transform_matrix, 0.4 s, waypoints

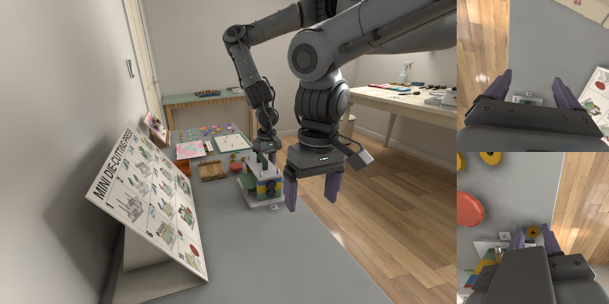R 322 -113 18, 0 0 -100, -97 -23 0, 40. L 374 251 146, 0 0 -100, 100 0 0, 83. Base. Camera 606 572 439, -18 -89 -42, -97 23 -7
right matrix: 0.226 -0.974 -0.001 0.322 -0.974 -0.226 -0.003 -0.113 0.002 0.002 -1.000 0.018; gripper: 0.040
left matrix: 0.004 1.000 -0.002 0.374 1.000 -0.004 0.002 0.251 0.002 -0.002 -1.000 0.146; gripper: 0.083
base: 0.000 0.000 0.000

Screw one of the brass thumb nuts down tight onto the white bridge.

right matrix: 0.226 -0.974 -0.001 0.322 -0.974 -0.226 -0.002 -0.114 0.002 0.002 -1.000 0.018; gripper: 0.013
